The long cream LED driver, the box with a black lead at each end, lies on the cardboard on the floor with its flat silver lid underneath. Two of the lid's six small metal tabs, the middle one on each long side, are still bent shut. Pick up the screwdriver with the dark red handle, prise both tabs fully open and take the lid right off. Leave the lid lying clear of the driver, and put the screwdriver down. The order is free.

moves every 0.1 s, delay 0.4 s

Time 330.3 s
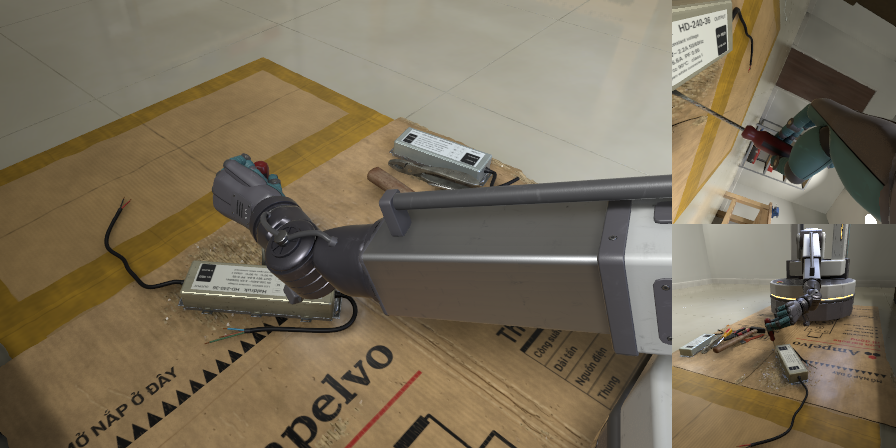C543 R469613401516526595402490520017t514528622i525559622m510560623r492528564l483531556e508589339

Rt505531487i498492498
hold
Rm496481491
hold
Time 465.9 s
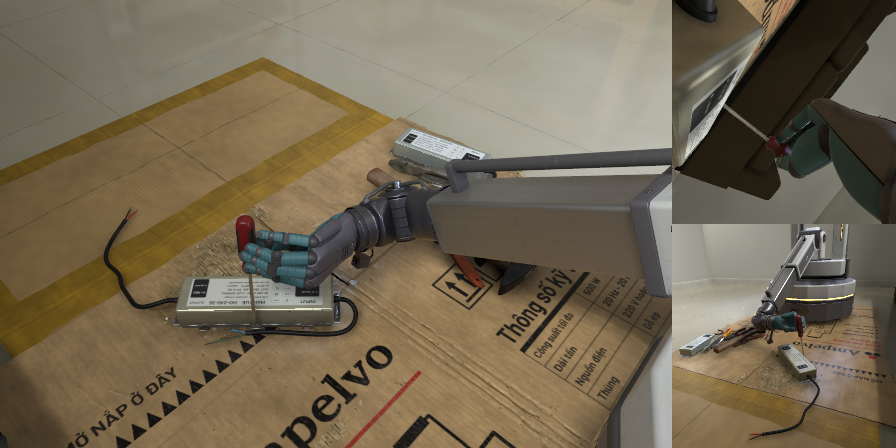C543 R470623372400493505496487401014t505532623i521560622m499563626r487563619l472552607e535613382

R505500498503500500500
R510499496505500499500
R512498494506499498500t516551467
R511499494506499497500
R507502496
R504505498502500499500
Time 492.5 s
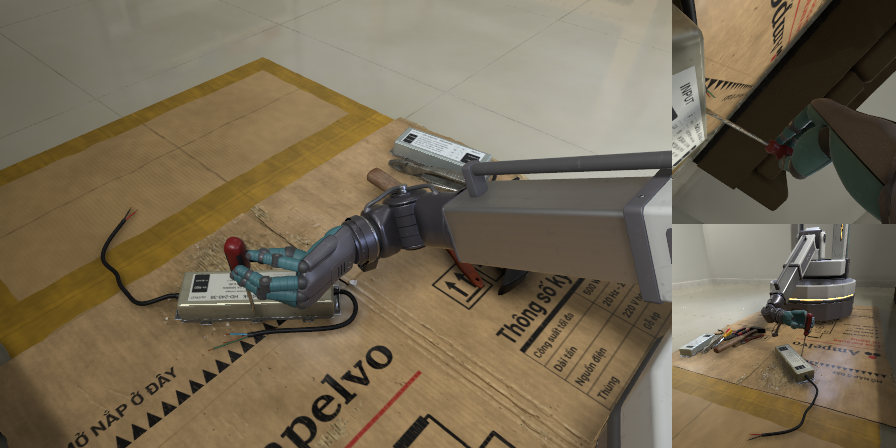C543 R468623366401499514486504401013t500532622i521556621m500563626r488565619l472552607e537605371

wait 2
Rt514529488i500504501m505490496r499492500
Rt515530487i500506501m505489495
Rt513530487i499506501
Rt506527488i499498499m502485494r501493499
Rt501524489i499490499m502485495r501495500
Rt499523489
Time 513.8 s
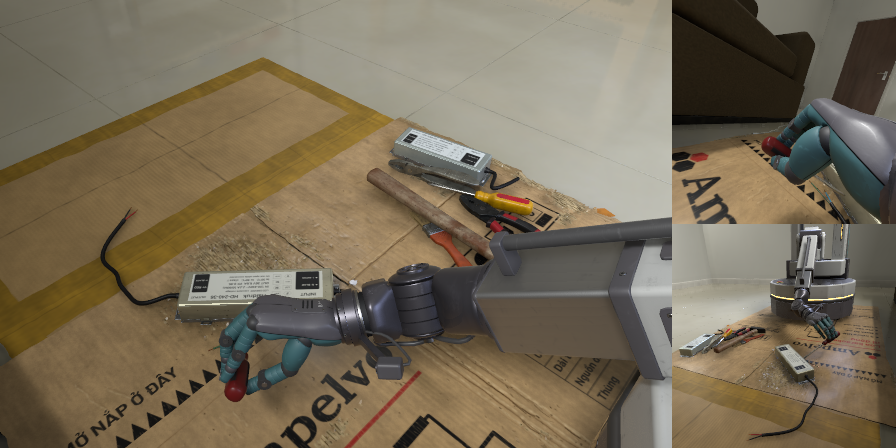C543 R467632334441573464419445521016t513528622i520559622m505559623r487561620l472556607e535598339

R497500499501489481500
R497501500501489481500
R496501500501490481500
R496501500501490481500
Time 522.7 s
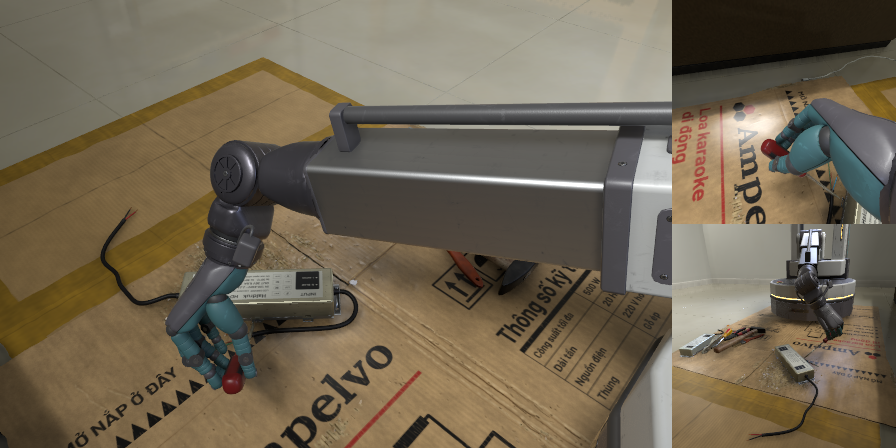C543 R465630334526586457404523487020t511524627i521560622m508556623r487556620l472557608e500574351

R505500502500509516500
R504500501500509516500
R503500501499510517500
R504500501499510516500
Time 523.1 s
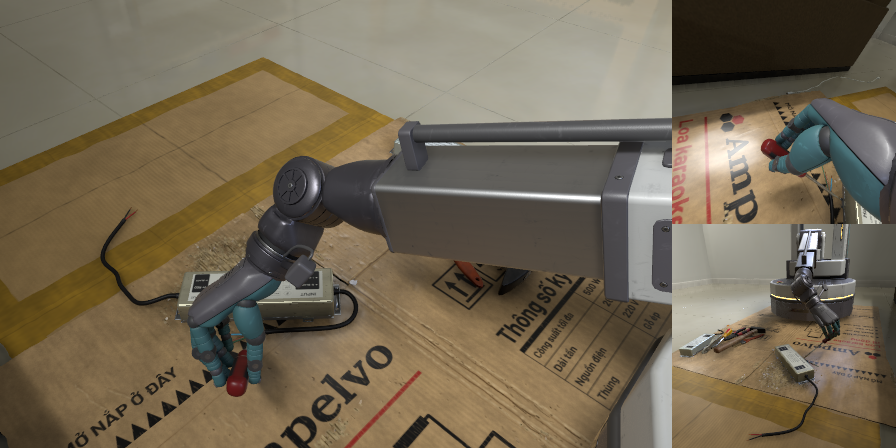C543 R466630334500590457400499499020t511524627i521560622m508556623r487556620l472557608e515578347

R504501502499509515500
R504501501499508514500
R503501501499506511500
R502501500500504507500
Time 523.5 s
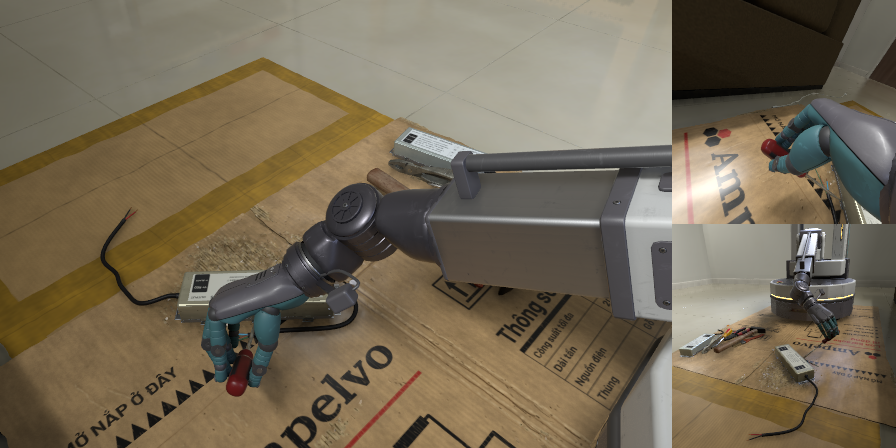C543 R467630334473587459404476513020t511524627i521560622m508556623r487556620l472557608e527584343

R500500500500502504500
hold
R500500500
hold
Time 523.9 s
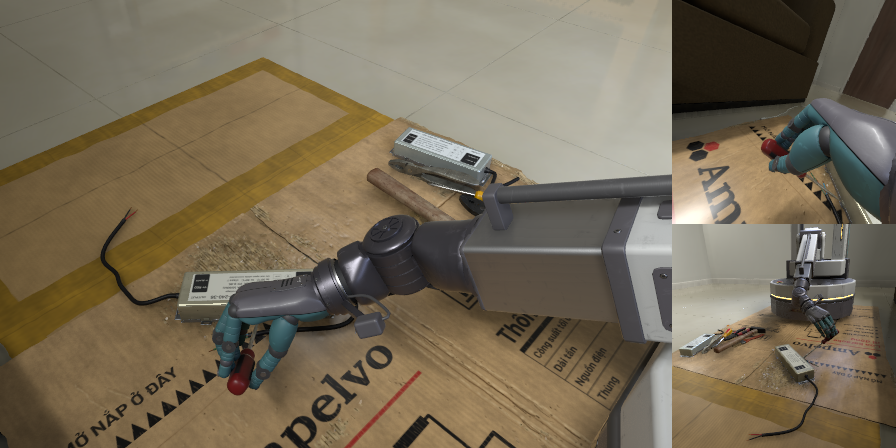C543 R468630335456581462410461521020t511524627i521560622m508556623r487556620l472557608e533590340

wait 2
R500502501501500501500
R501505501502501503500
R501507501502501504500
R501507501502501503500
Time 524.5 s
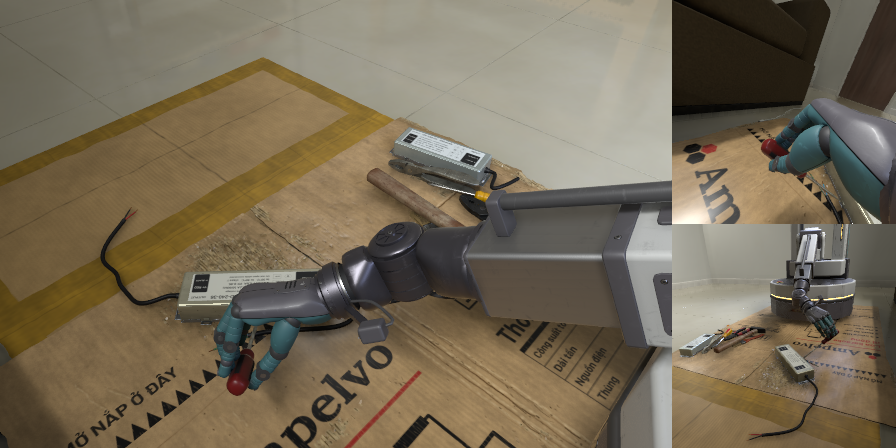C543 R468630335455580462411460522020t511524627i521560622m508556623r487556620l472557608e533590340

R501504501502500502500
R501501500501500501500
R500500500
hold
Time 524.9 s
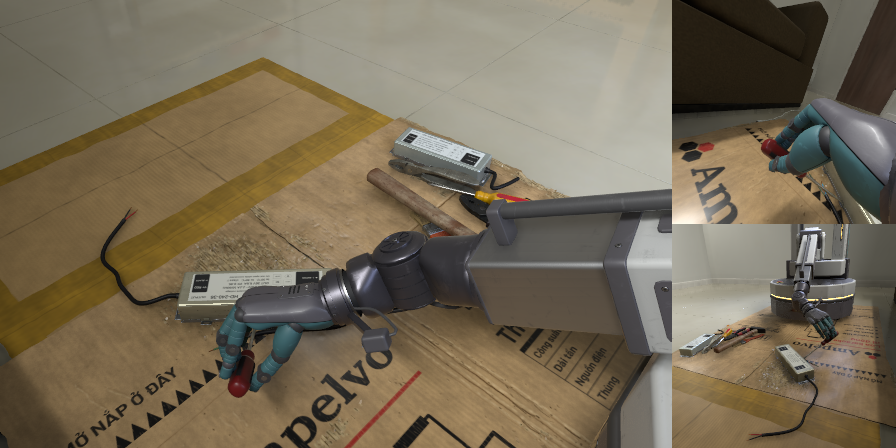C543 R468633335451579465413456522020t511524627i521560622m508556623r487556620l472557608e535594339

hold
hold
hold
R500501501
hold
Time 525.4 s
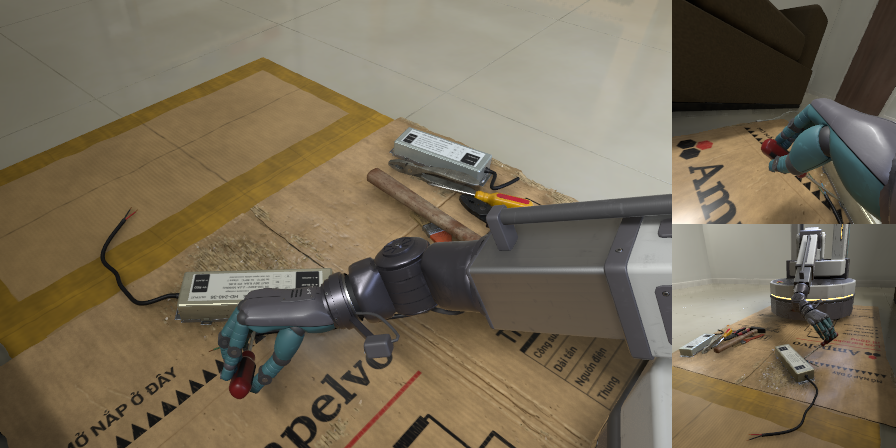C543 R468633336450579465413455521020t511524627i521560622m508556623r487556620l472557608e535594339

hold
hold
R499501501
R499502502
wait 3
R500501503
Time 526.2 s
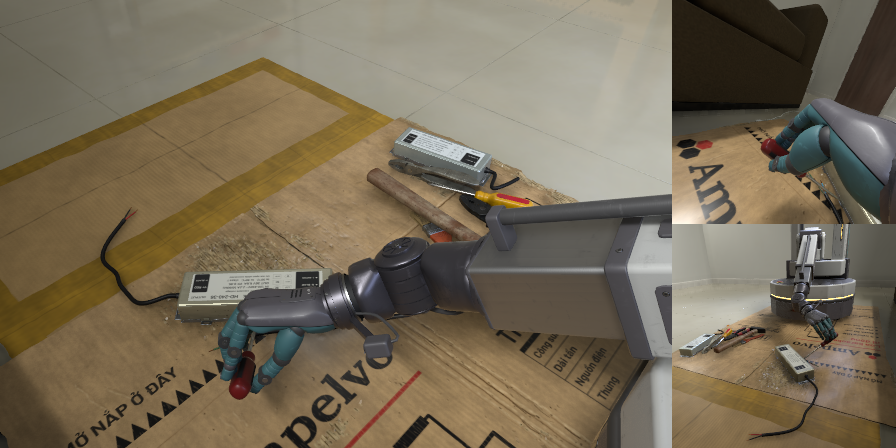C543 R468633336450579465413455521020t512524627i521560622m508556623r487555619l472557608e535595339

R500502504
hold
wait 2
R500500500
R500499499
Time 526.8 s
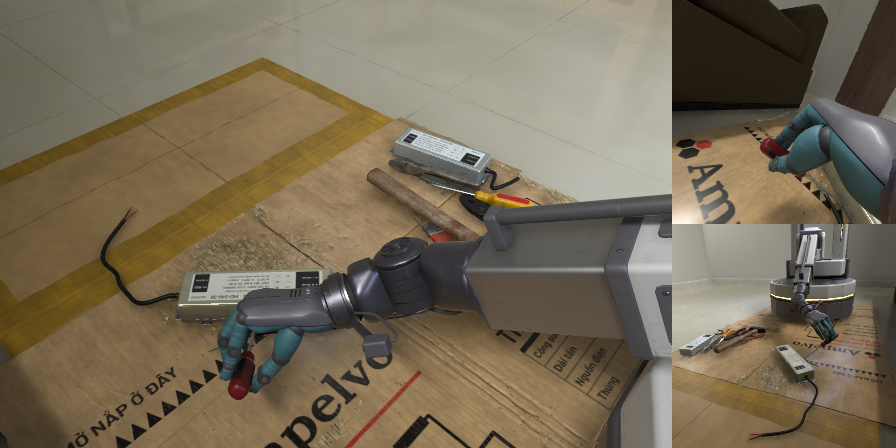C543 R468634336450579465413455521020t511524627i521560622m509556623r487555619l472557608e534595340

R500499499500501502500
R501499499499502504500
R502500499499504507500
R502501499499505509500
R502501499499505510500
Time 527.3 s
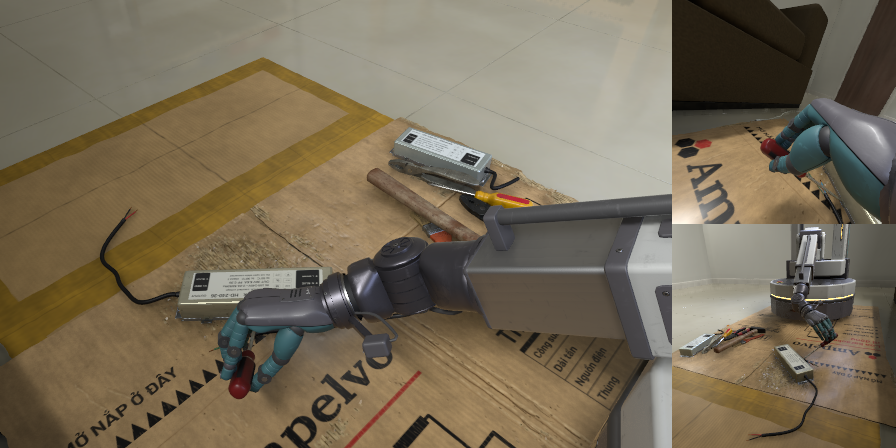C543 R468634336450579466414455521019t511524627i521560622m508556623r487555619l472557608e535595339

R502501500500504508500
R502501500500503505500
hold
R500500500
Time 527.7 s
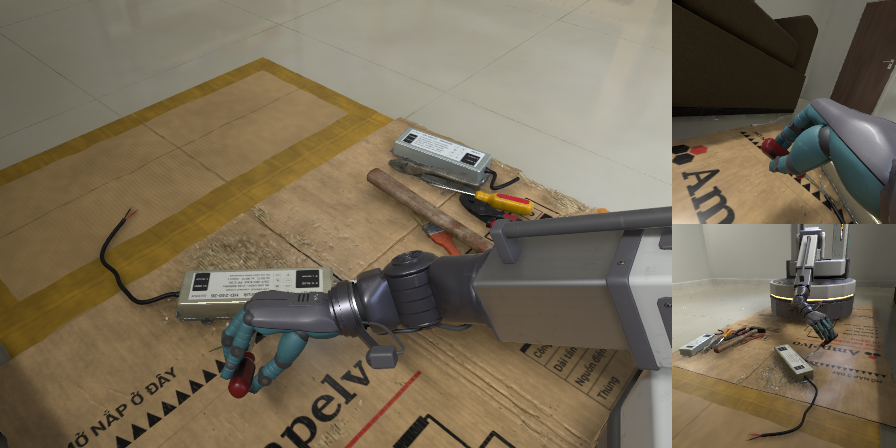C543 R468633336440573468420446527019t511524627i521560622m508556623r487555619l472557608e538600337

hold
hold
R500501502
R500502503
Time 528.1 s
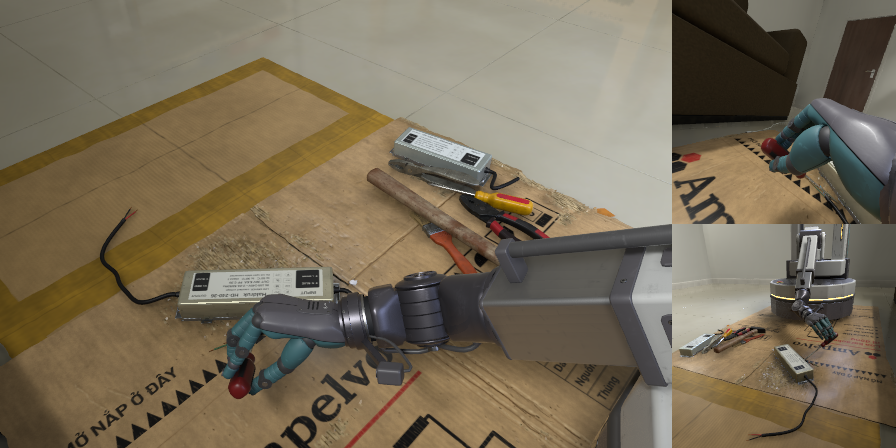C543 R468633336434569470425441529019t511524627i521560622m508556623r487555619l472557608e539602335

hold
hold
hold
R500500502
R500501503
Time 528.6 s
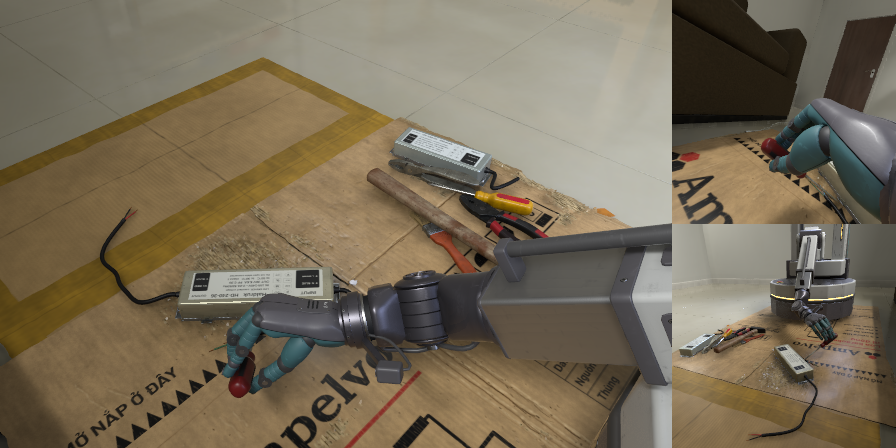C543 R468634337434569470425441529019t511524627i521560622m508556623r487555619l472557608e539603336

hold
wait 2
R500499498
R500497496
R499495496
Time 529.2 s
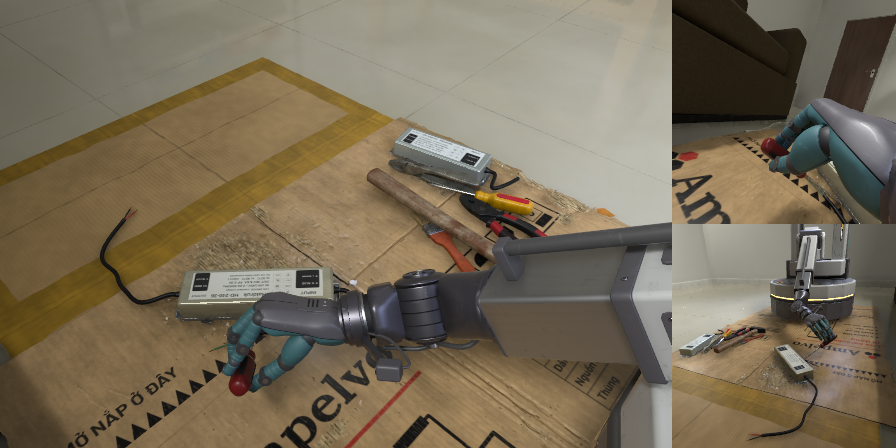C543 R468634337434569470425441529019t511524627i521560622m508556623r487555619l472557608e539603337

R499493497
R500492498
R500492499
R500494500
hold
